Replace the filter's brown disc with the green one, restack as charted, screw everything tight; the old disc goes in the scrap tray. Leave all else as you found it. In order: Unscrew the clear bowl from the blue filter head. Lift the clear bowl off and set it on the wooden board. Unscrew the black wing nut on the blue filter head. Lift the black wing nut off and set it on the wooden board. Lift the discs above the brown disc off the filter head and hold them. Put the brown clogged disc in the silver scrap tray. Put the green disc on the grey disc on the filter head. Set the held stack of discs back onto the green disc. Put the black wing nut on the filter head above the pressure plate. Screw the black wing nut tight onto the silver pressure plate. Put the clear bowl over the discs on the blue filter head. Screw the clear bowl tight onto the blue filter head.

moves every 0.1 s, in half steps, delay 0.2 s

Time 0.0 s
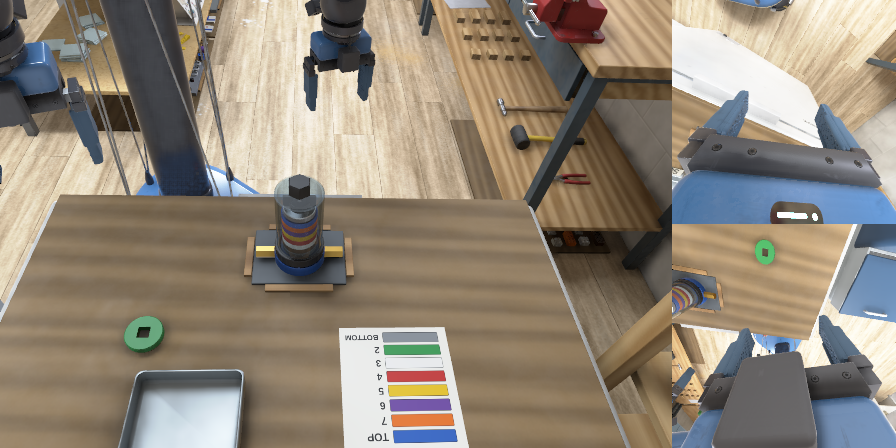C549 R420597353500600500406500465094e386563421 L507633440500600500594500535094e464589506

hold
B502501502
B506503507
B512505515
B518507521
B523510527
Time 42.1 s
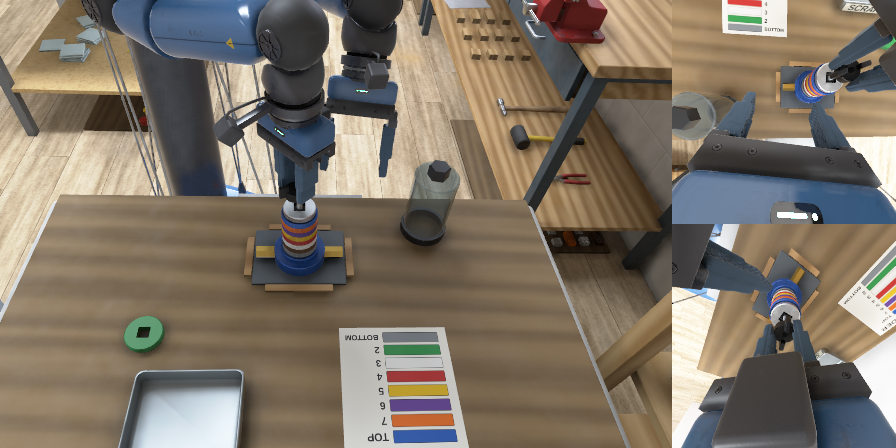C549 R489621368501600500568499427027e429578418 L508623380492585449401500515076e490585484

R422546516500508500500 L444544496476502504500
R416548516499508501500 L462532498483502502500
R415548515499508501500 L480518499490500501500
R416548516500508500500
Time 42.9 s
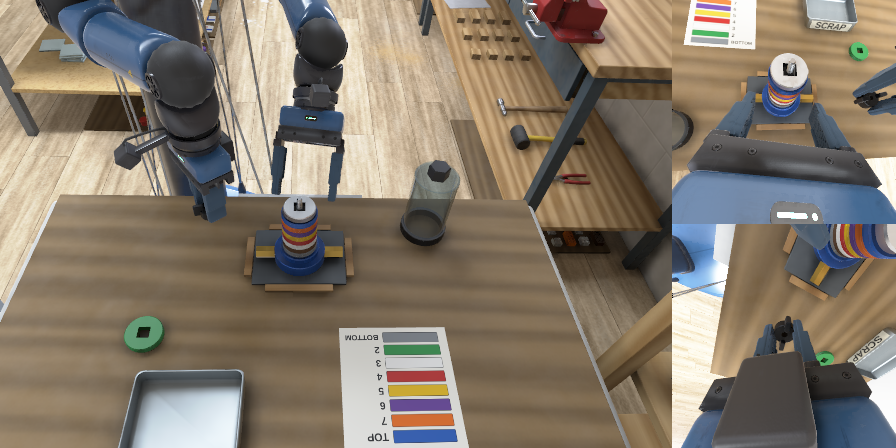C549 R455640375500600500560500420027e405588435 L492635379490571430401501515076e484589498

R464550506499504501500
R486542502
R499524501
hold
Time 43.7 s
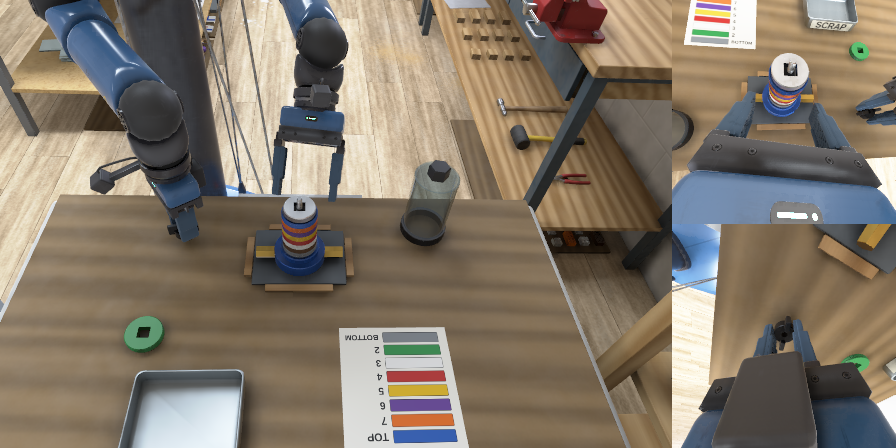C549 R444654377500600500557500418027e397589442 L493635378489571430401501515076e484589498

R500510500 L499510490
R500520500 L498520480500502503500
R500522500 L495530469
R500518500500500500533 L494536462
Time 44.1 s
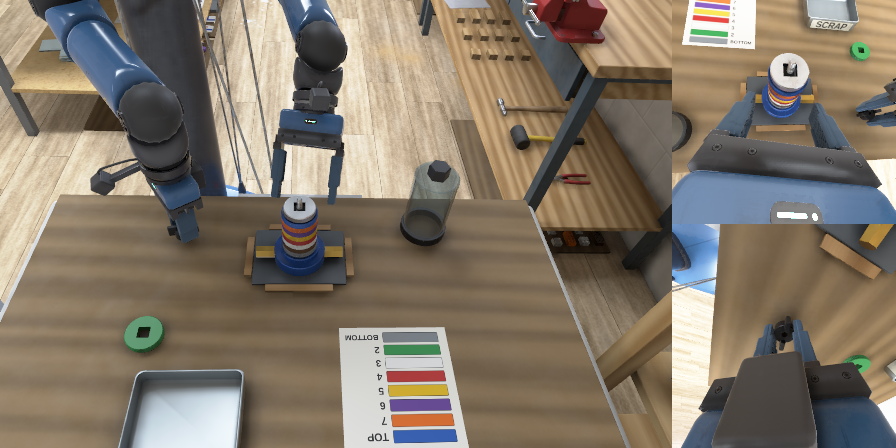C549 R444655377500600500557500418027e397589442 L492637377489571430401500516076e484589497

R500512500 L495532469
L496522479500500500466
L497510489
R499500501 L499502496
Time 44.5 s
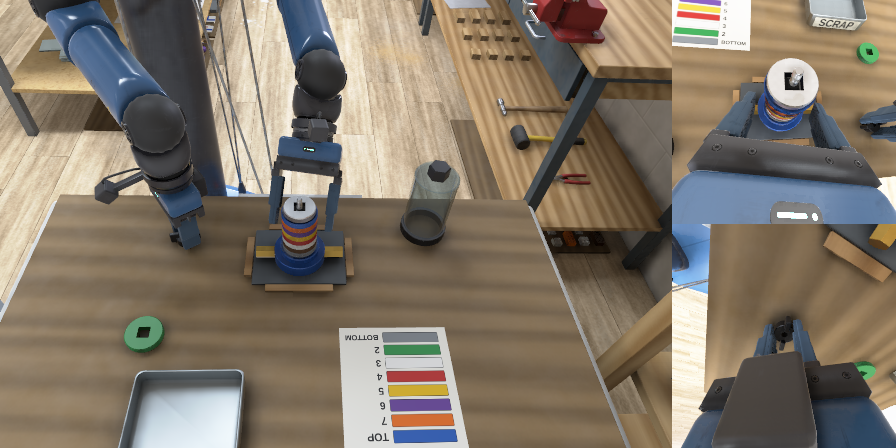C549 R444658377500600500557500418027e398589442 L491644370488571430401499516076e485587489

L500500500
R500500500
hold
hold
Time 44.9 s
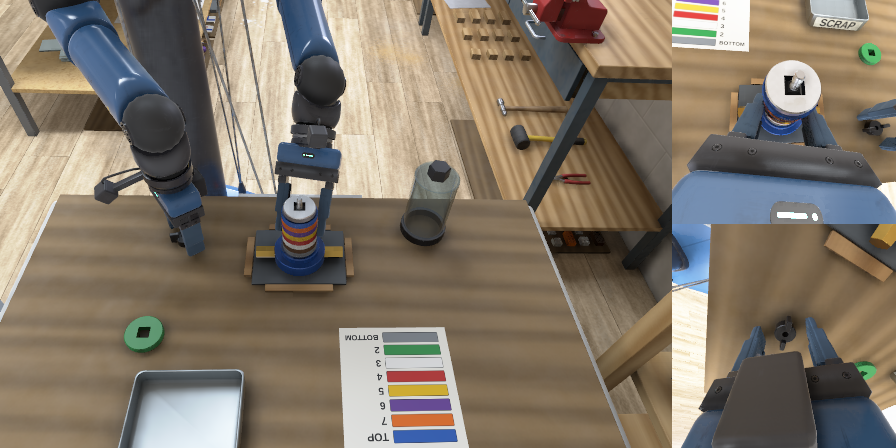C549 R444659377500600500557500418060e398589442 L491645369488571430401499516053e485587487

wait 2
R504482502 L500482500
R508466500499498499516 L500462500
R516466499494490497500 L500444500
R523472501490480498500 L499432501
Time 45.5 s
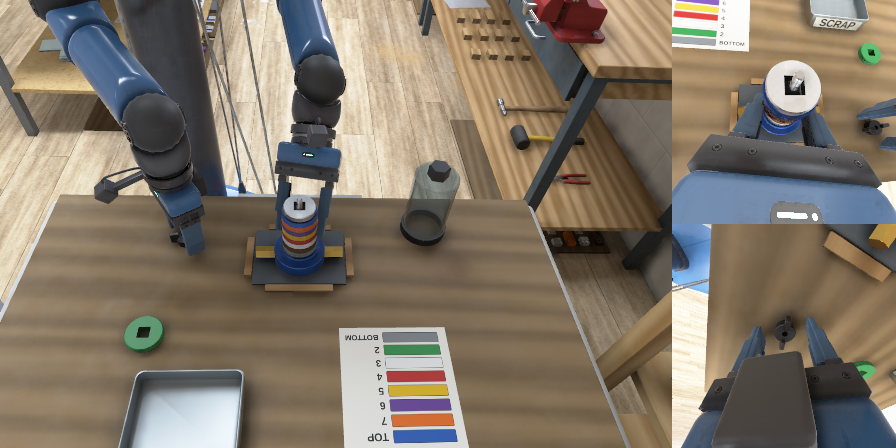C549 R444657377500600500557500418060e398589442 L491643369488571430401499516053e485587487

R528478498484474498500 L499428501
R533484497483470497500 L500432500
R538486497483470500500 L506438500
R540486498482470501500 L517446500
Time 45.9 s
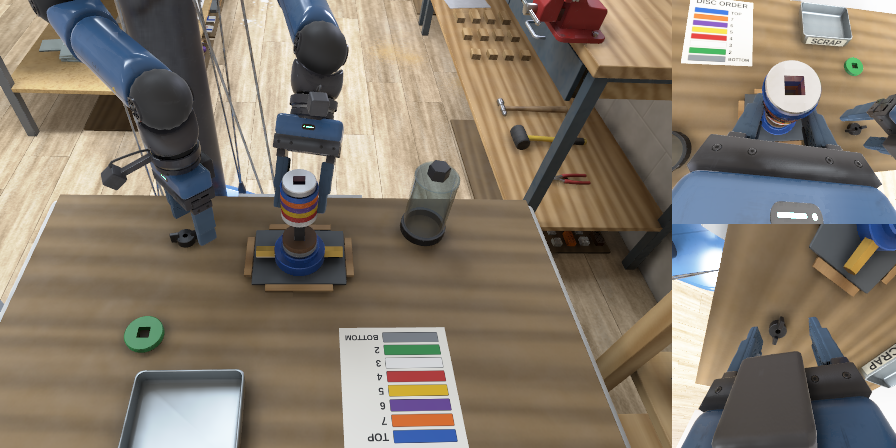C549 R449651377502600492567493426075e397589443 L491629369488571430401499516053e485587489

R540484498482470501500 L541464502
R538484497482472501500 L566480503
R538484497483472502500 L583490504
R538486497482470504500 L593492505
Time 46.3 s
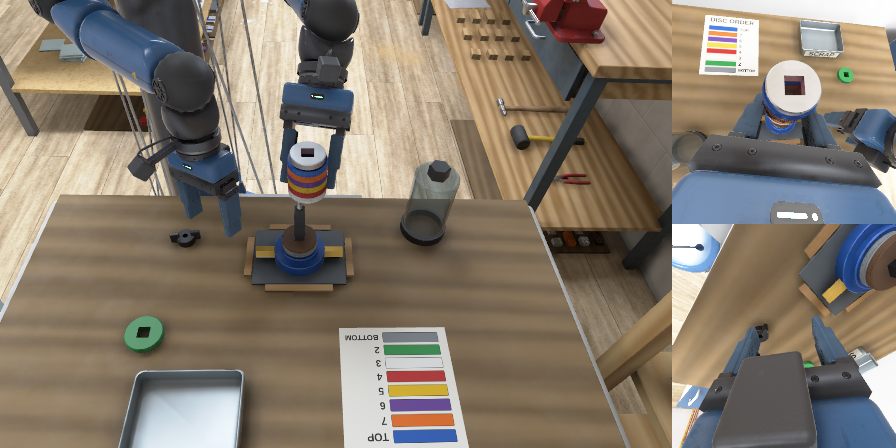C549 R457648376505598480582484446076e397589444 L496618369488571430401499516053e486587488

R538486497482470504500 L596492505
R538486497482472504500 L596490505
R537484498480472505500 L593490505
R534484498480472508500 L588490505
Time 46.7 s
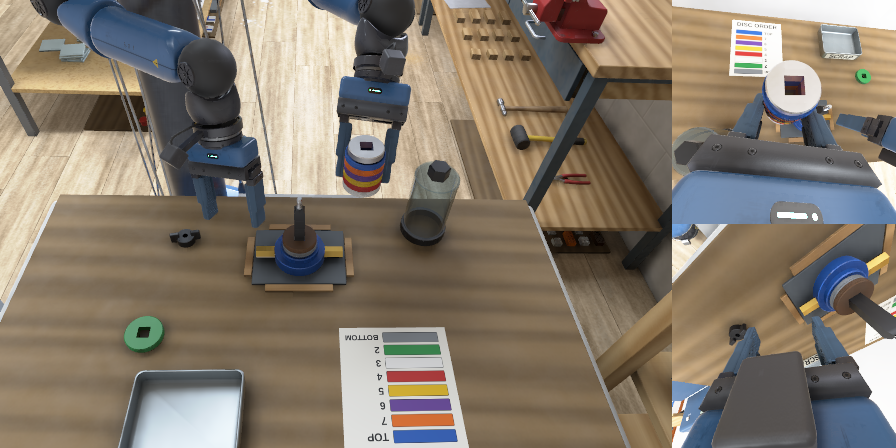C549 R466644375509594468593480468076e398589444 L516616370488571430401499517053e492585485

R533486497480474508500 L569492506
R531488498480474508500 L547494505
R530488499481474509500 L523496503
R530486499480474511500 L506498500
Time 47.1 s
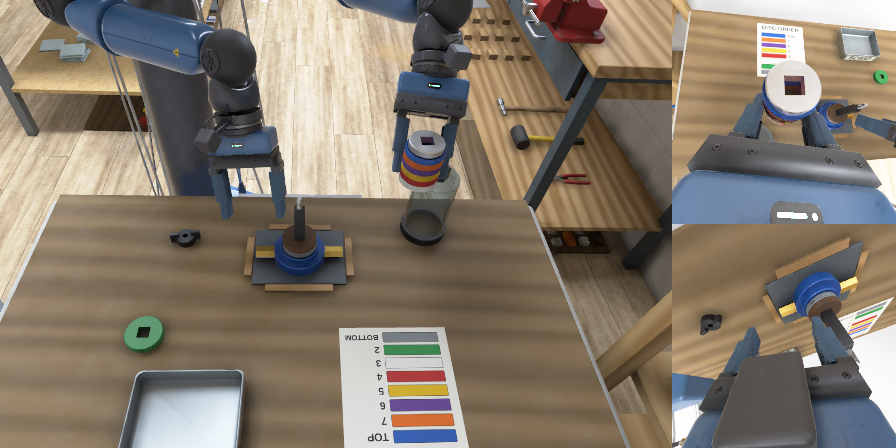C549 R474641375512589456598483492076e399589444 L534615372488571430401499517053e500583480

R535484500480476511500
R544482500481478509500
R545482498483480511500
R537484498484482509500 L500498500
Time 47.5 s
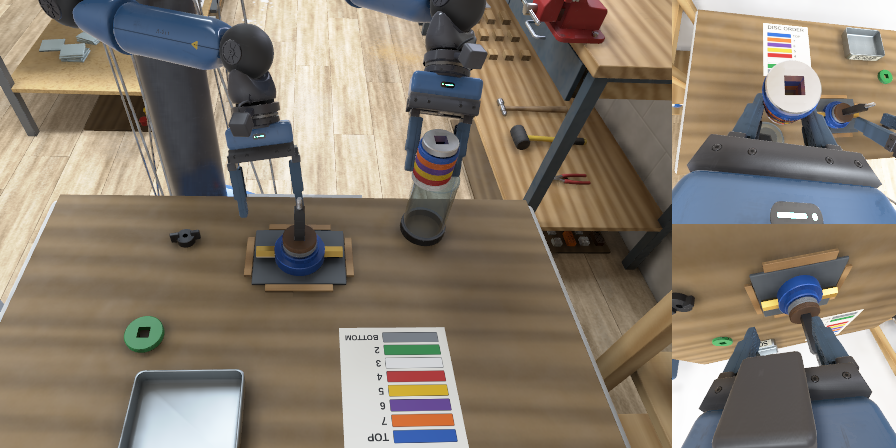C549 R482638374515582445599491513076e402589443 L537615372488571430401499516053e501582480

R521490499490488504500
R506496500497496503500
hold
hold
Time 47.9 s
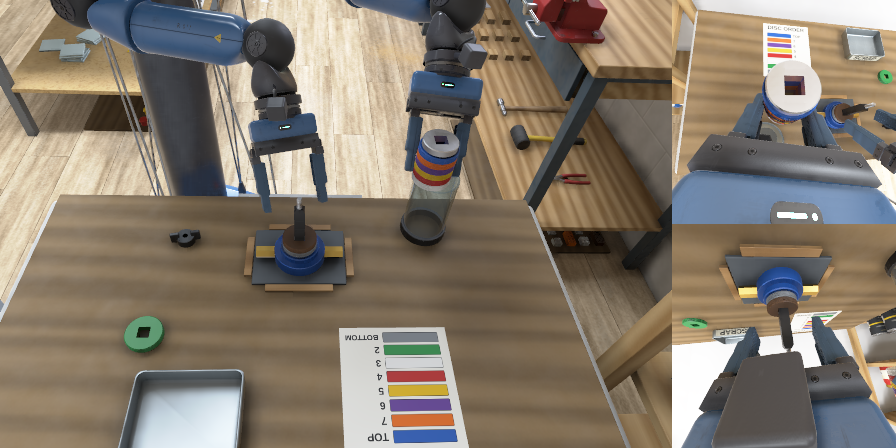C549 R490635374517577438596499527076e406589442 L538615372488571430401499516053e501582480

R499500501
hold
R502506496
R502516487499500499500
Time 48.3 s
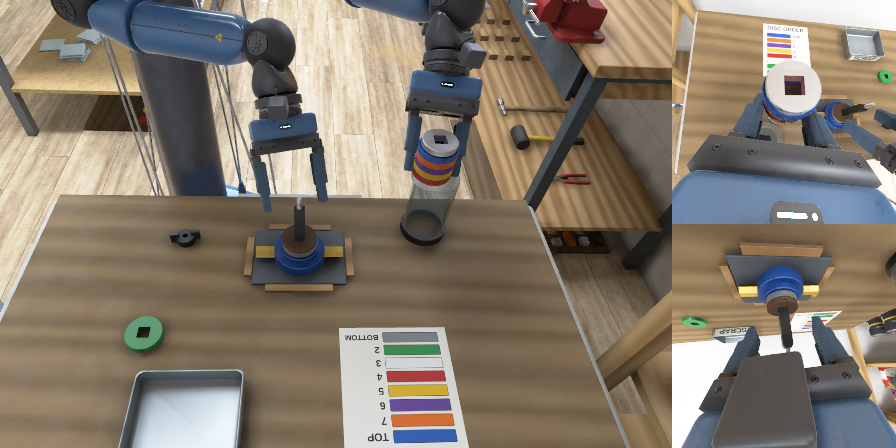C549 R489635374517577438596500527076e406589442 L537614372488571430401499516053e501582480

R505528479
R508538470
R506538469
R505530476
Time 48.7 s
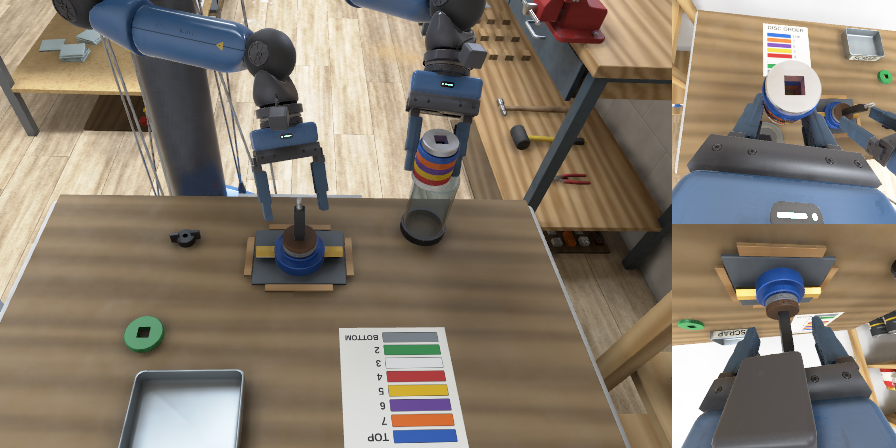C549 R490639371517577438596500527076e407588441 L537614372488571430401499516053e501582480

R505516485500500500466
R502508493
hold
hold
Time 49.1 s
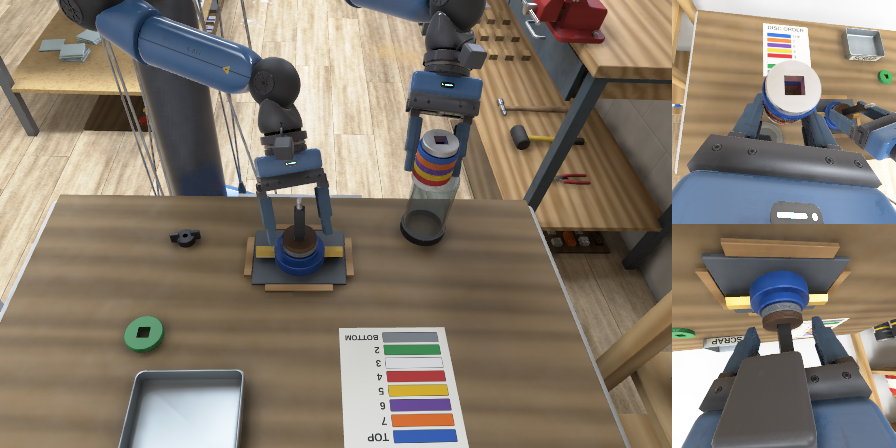C549 R492645366517577438596500526076e411588438 L537615372488571430401499516053e501582480

hold
hold
hold
hold
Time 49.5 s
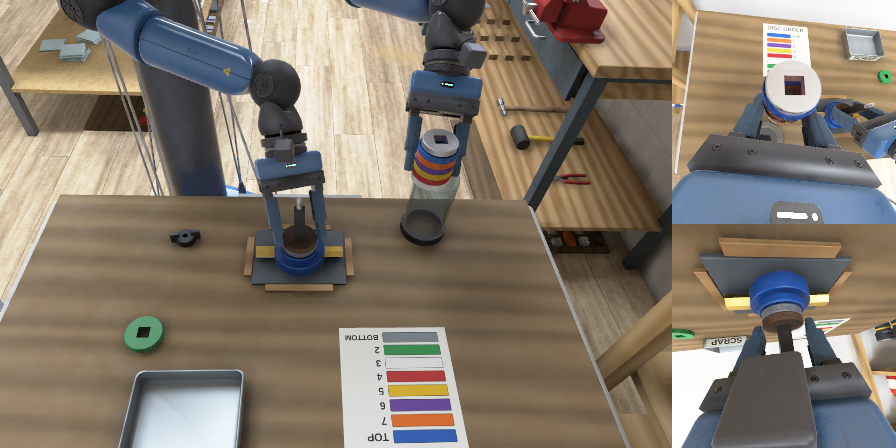C549 R492646366517577438596500527053e411588438 L537614372488571430401499516053e501582480

hold
R500480500
R500460500
R500436500
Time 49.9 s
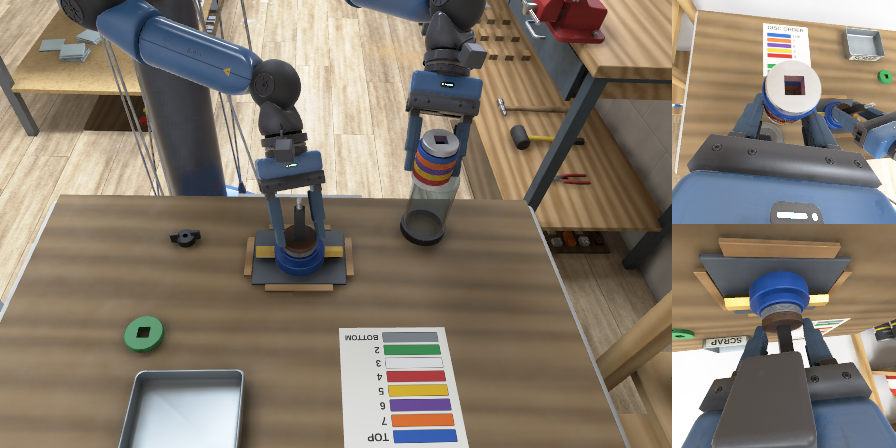C549 R492646366517577438596500527052e411588438 L537615372488571430401499516053e501582480

R499418501
R499406501
R499408501
R497424497
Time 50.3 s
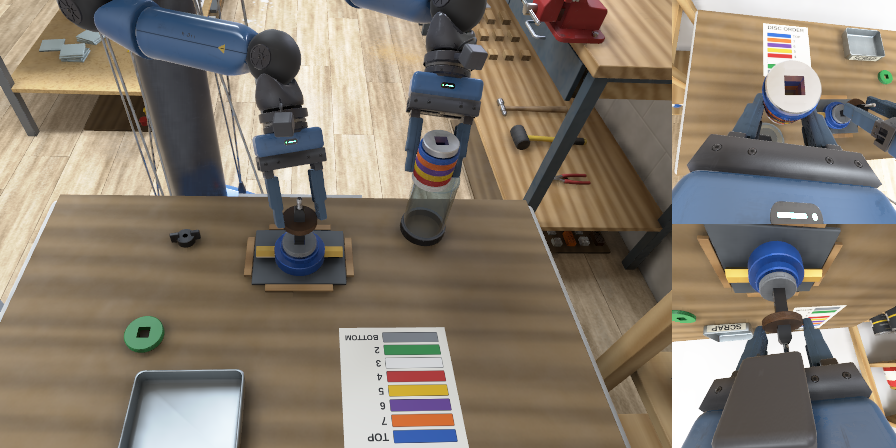C549 R492632366517577439596500527052e410588439 L538615372488571430401499516053e501582480

R492446491
R481476468
R472498447
R462510428
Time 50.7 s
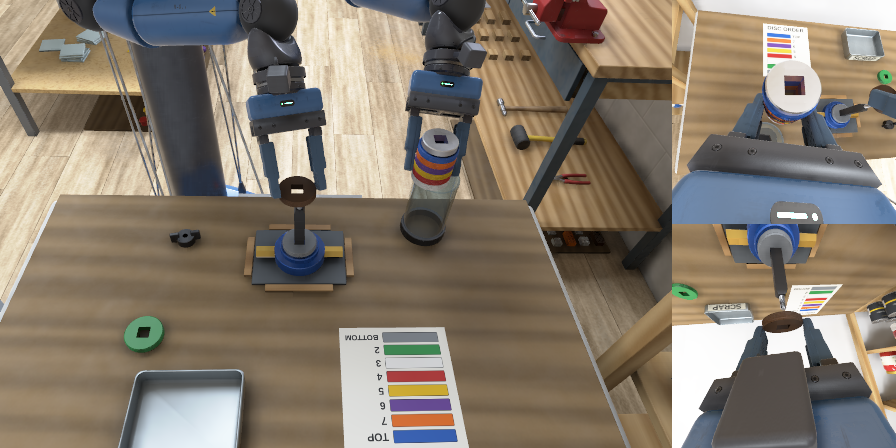C549 R490617364517576438596500527052e411588438 L537614372488571430401499516053e501582480

R455516418
R453524418
R454528420
R455534421
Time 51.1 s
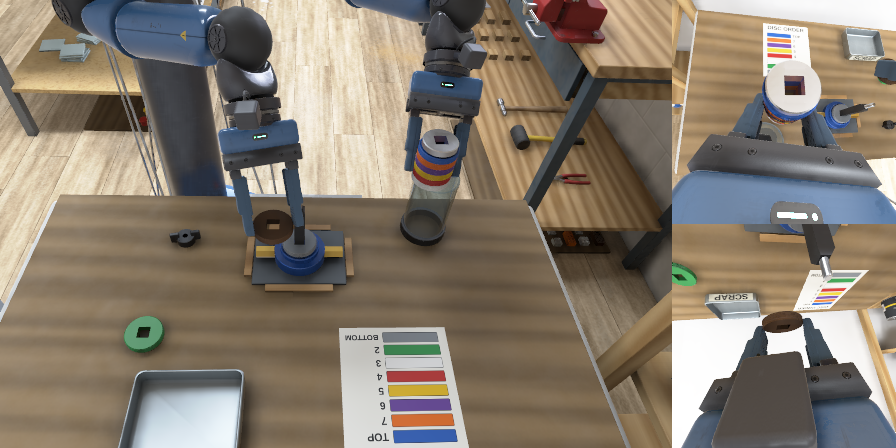C549 R482620347517577438596500527052e411587434 L537615372488571430401499516053e501582480

R457538422
R457542422
R458544424
R458546424
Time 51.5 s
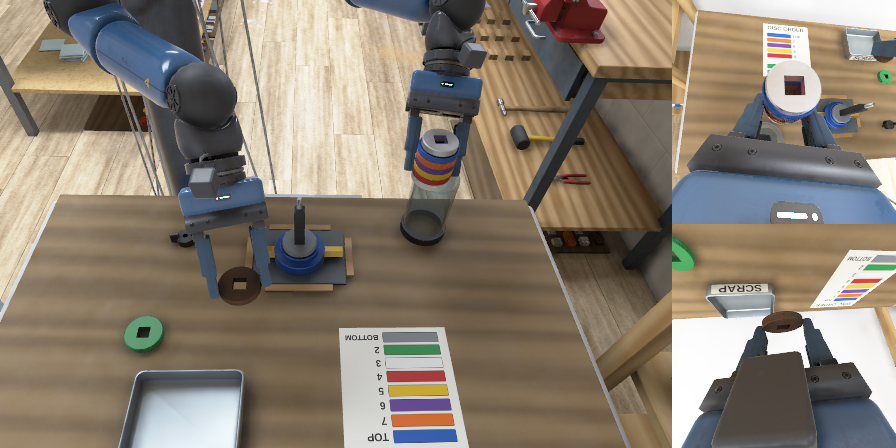C549 R472628329517577438596500527052e411586428 L537614372488571430401499516053e501582480

R458544424
R459542428
R462540431499500499500
R470532445
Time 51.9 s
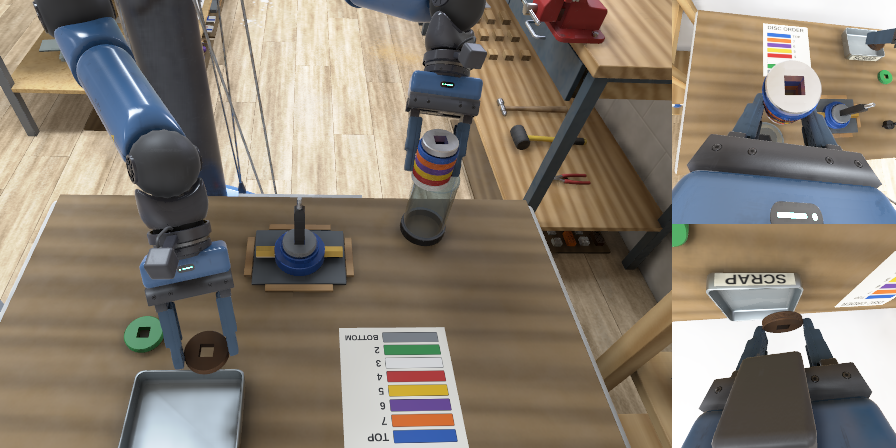C549 R463638312517577438596500527052e412583418 L537615372488571430401499516053e501582480

R480520464
R491510484
R497502497
hold
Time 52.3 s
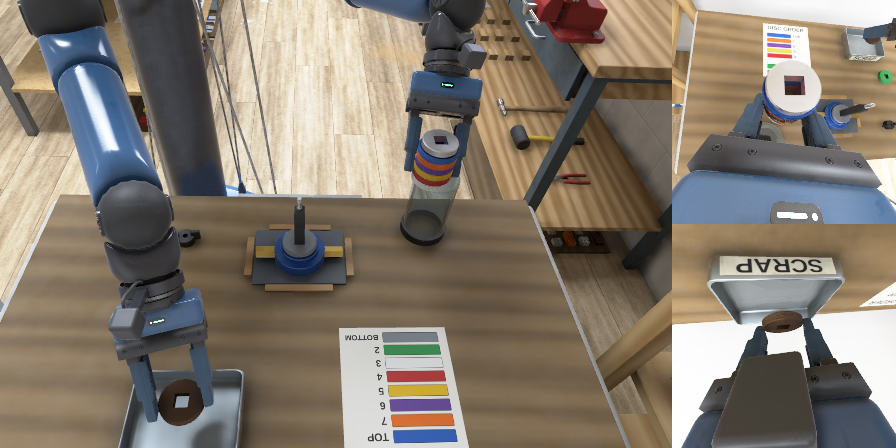C549 R457645301518576438596499527052e413578407 L537615372488571430401499516053e501582480

hold
R500510500
R500524500
R500534500
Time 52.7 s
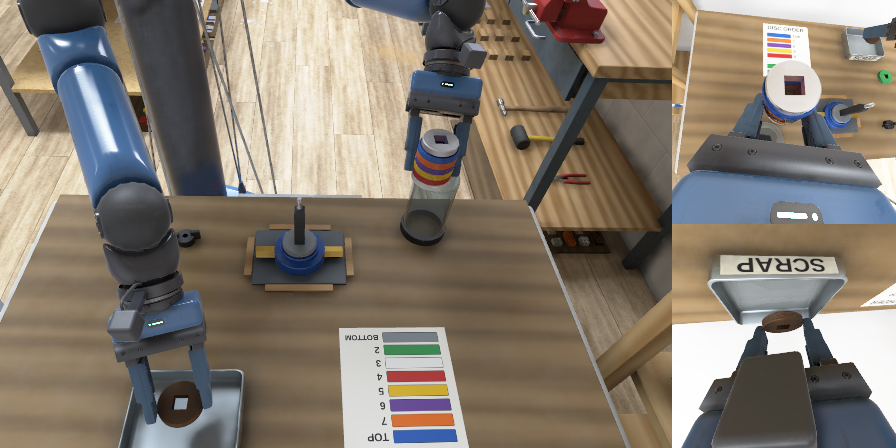C549 R457645301518576438596499527052e413578407 L537614372488571430401499516053e501582480

R499540499501500501500
R499534499
R500528500500500500511
R500518500
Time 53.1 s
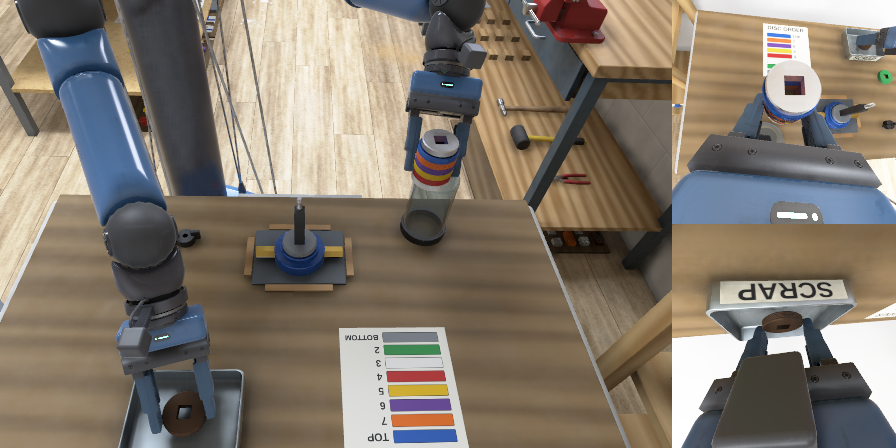C549 R457653300517577438596500527052e415576403 L537615372488571430401499516053e501582480

R500506500
hold
hold
hold
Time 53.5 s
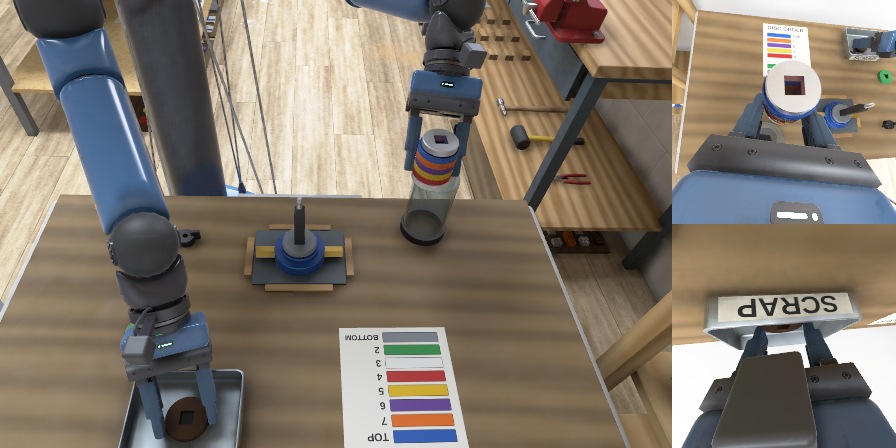C549 R457656300517576438596500527052e417573400 L537614372488571430401499516053e501582480

hold
hold
hold
hold
hold
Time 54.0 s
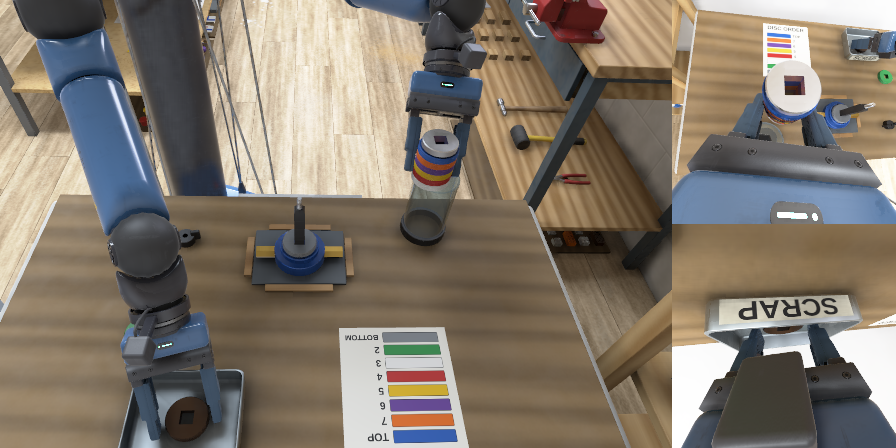C549 R457657300517577438596500527063e417574400 L537615372488571430401499516053e501582480

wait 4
R500480503
R497462506500502500513
R488460519
R479466536
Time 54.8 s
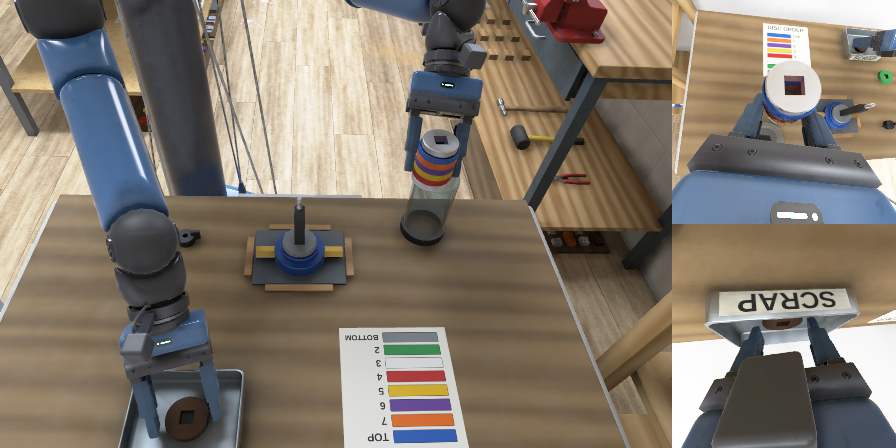C549 R457654301517577438596500526063e416575402 L537615372488571430401499516053e501582480

R466482560500502500500
R457496577500504500500
R451504585500504500500
R451504588500504500500
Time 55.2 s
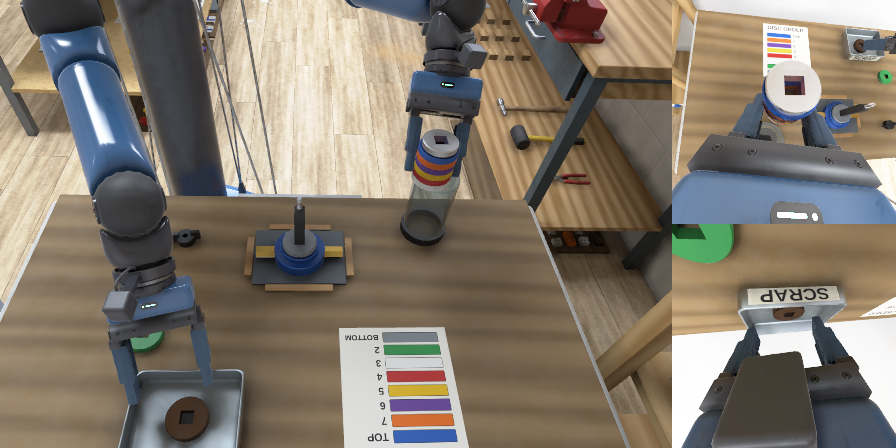C549 R451648311516577438597500525076e410582415 L537615372488571430401499516053e501582480

R451504588
R453504581500504500500
R463504563
R476502542
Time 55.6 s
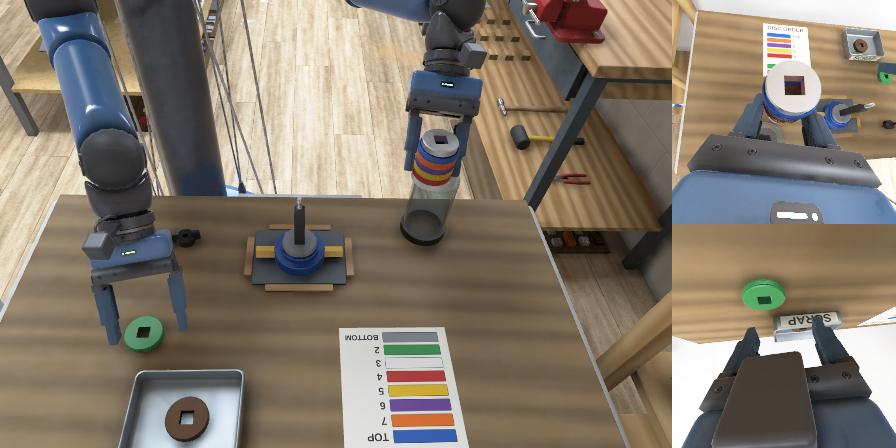C549 R440649330515577438597500522076e400589435 L537614372488571430401499516053e501582480

R490502521
R497502506
R500500500
hold
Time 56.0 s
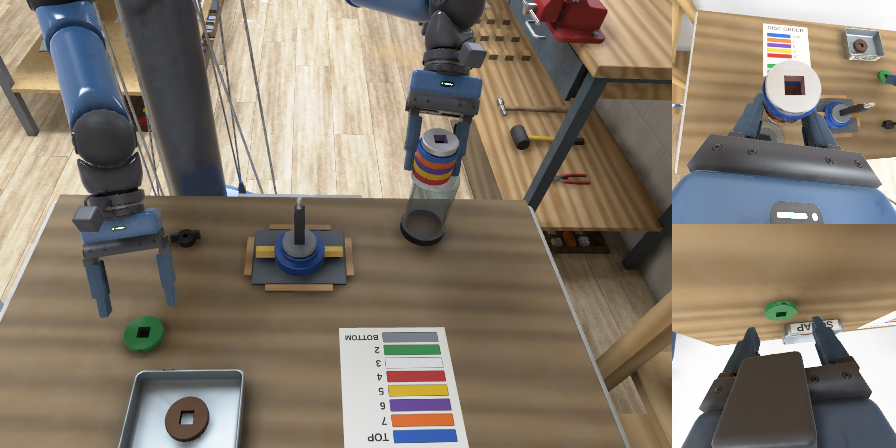C549 R436649338514577437598500521076e395590446 L537614372488571430401499516053e501582480

R500500500
R500508494499500501500
R500516486
R502524476
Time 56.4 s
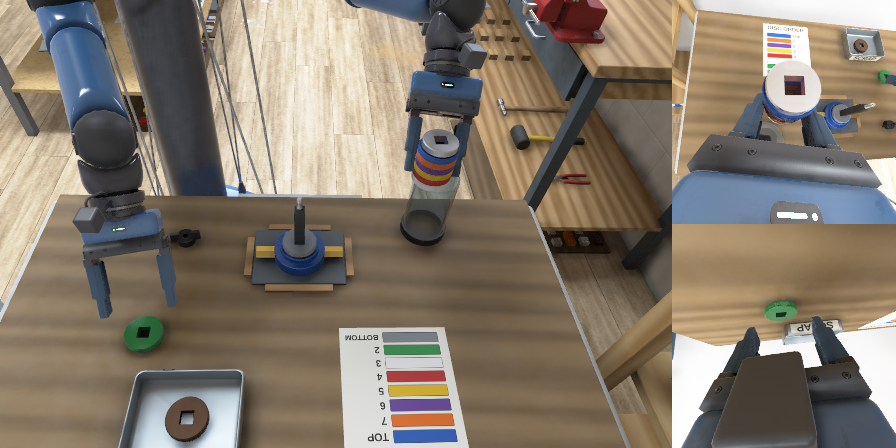C549 R436650337514577437598500521076e395590446 L537615372488571430401499516053e501582480

R501530472
R502526476
R502518484500500500465
R500508492
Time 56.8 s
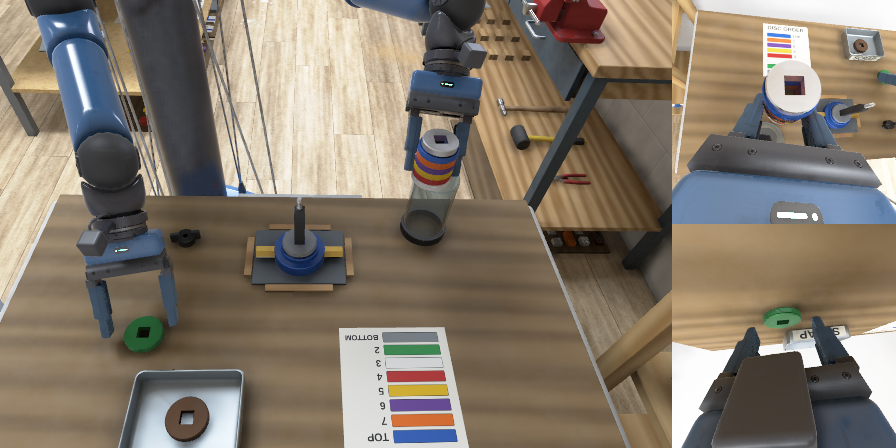C549 R436655332513577437598500521076e397589441 L537615372488571430401499516053e501582480

R499504499
R500500500
hold
hold
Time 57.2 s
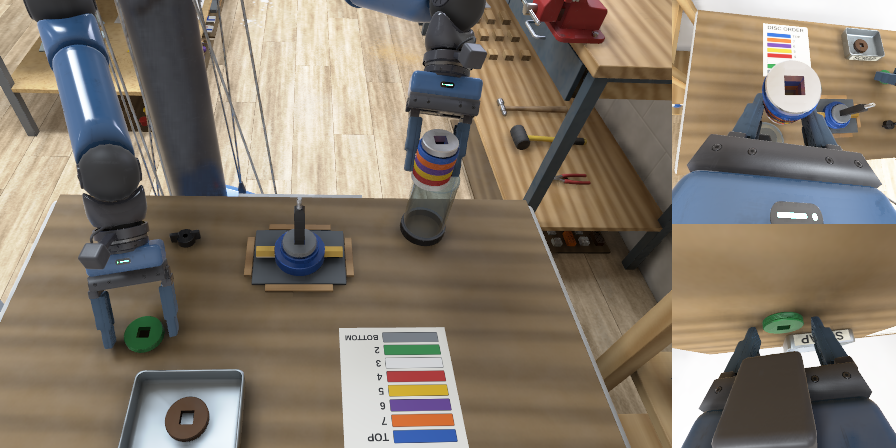C549 R436658330513577437598500521067e398589438 L537615372488571430401499516053e501582480

hold
hold
hold
R503480503
R510460507
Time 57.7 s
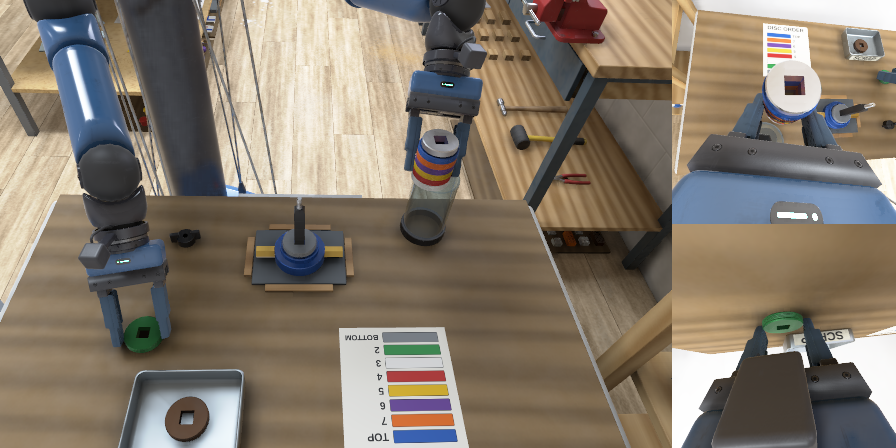C549 R437657330513577437598500521052e398589438 L537615372488571430401499516053e501582480

R532446522
R553440535
R567440541
R574444546
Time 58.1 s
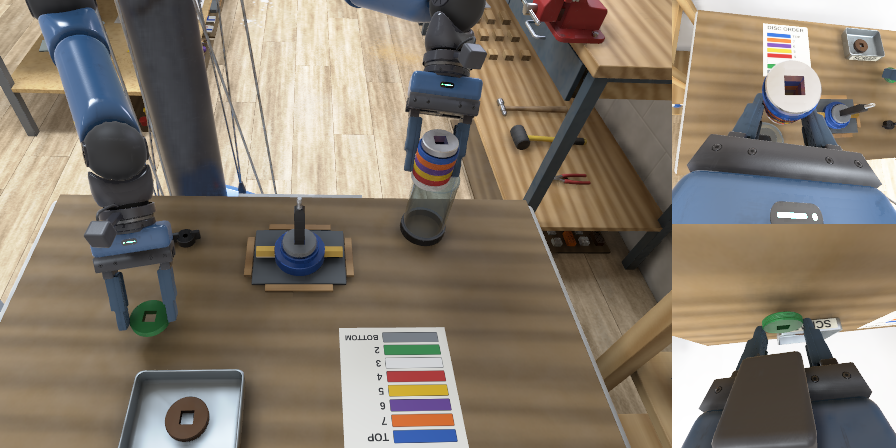C549 R442648334513577437598500521052e398589440 L537615372488571430401499516053e501582480

R575446547
R575446547
R575444547500500500500
R575444547
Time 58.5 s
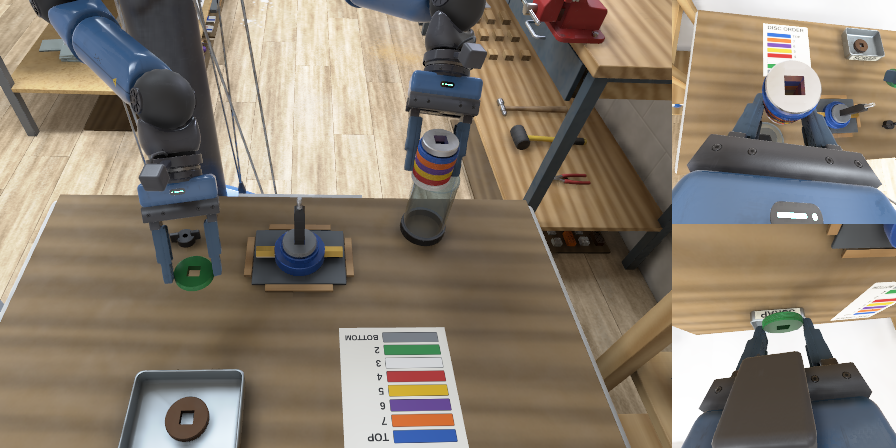C549 R458636344513576437598501521052e398589442 L537615372488571430401499516053e501582480

R577446546
R578450547
R579460549
R577470549
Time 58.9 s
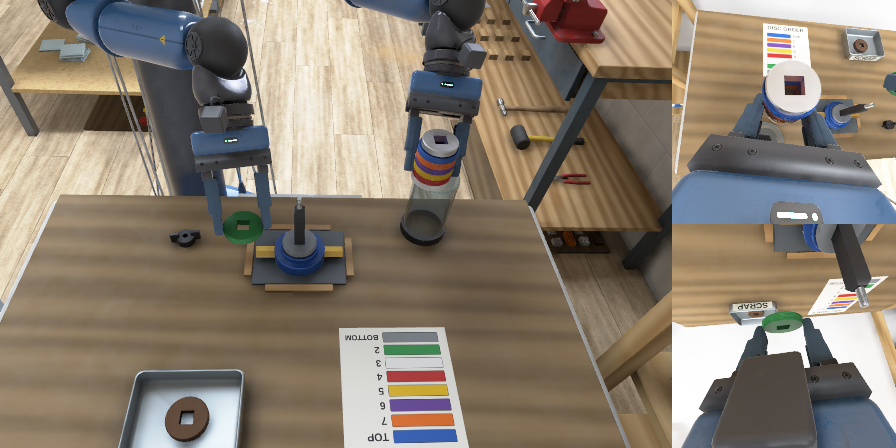C549 R475624355513576437598501521052e403589440 L537614372488571430401499516053e501582480

R563482540
R543494528
R522500515
hold
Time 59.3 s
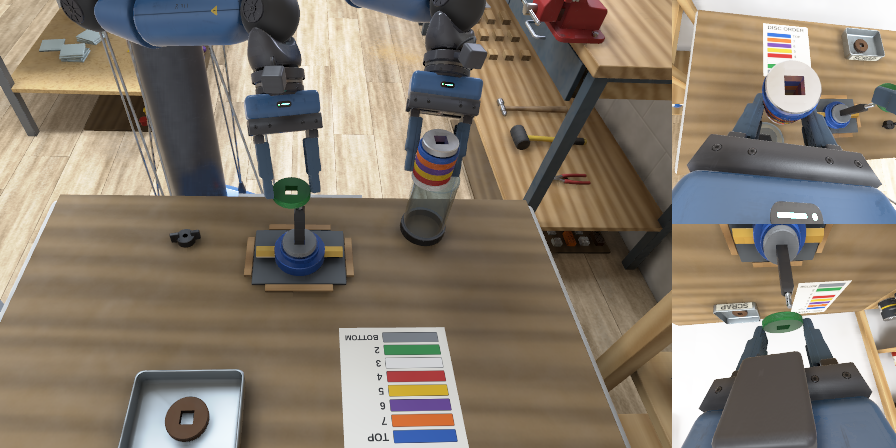C549 R490618364513576437598501521052e411587438 L537615372488571430401499516053e501582480

hold
hold
hold
hold
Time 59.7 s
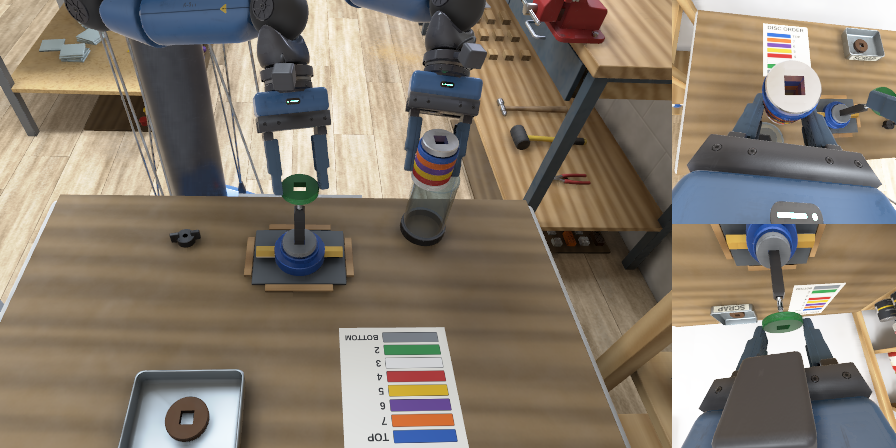C549 R492618366513576437598501521052e413587437 L537614372488571430401499516053e501582480

R500514500
R500528500
R499536501
R499538501
R499534501
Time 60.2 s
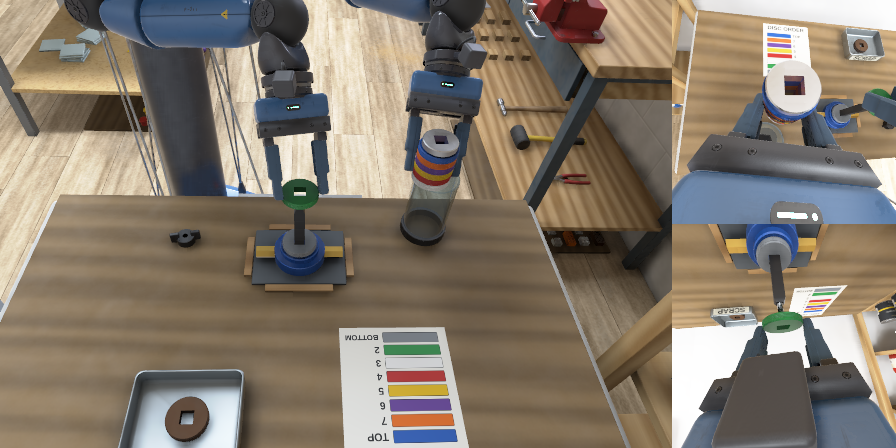C549 R492621365513577437598501521052e413587438 L537615372488571430401499516053e501582480

R499532501
R500538500
R500544500
R499552501
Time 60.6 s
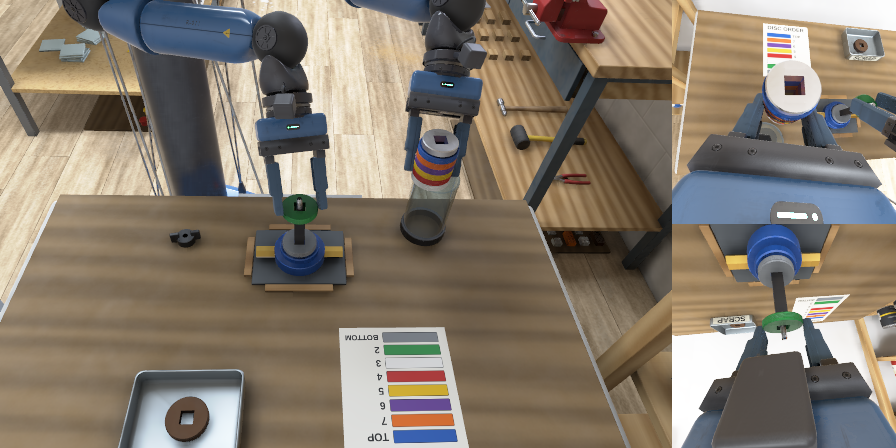C549 R491629366513576437598501521052e412587438 L537614372488571430401499516053e501582480

R499556501
R500546500
R500532500500500500520
R499518501
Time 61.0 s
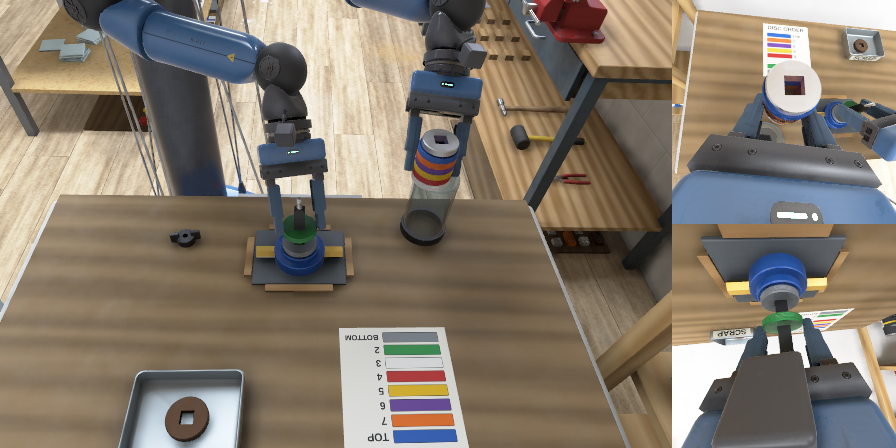C549 R491641366513576437598501521052e412587438 L537615372488571430401499516053e501582480

hold
R500500500
hold
hold
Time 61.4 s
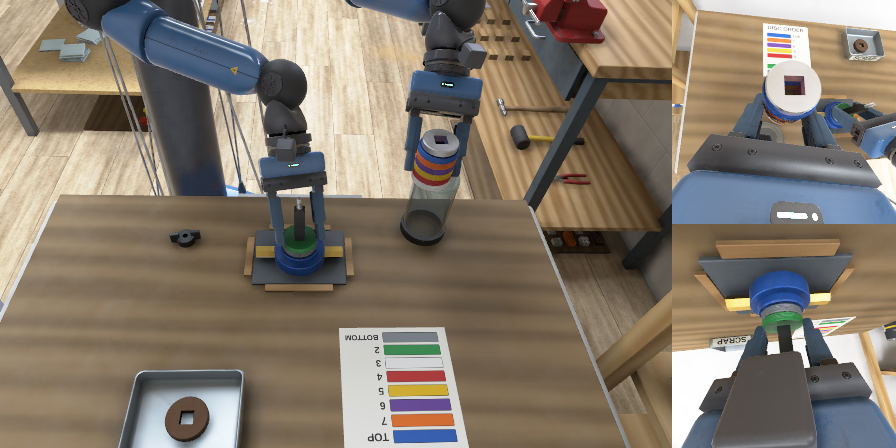C549 R491646365513576437598501521053e413587438 L537615372488571430401499516053e501582480

hold
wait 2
R498486513 L483500500
R494472525 L465502498
R486462535 L443504499
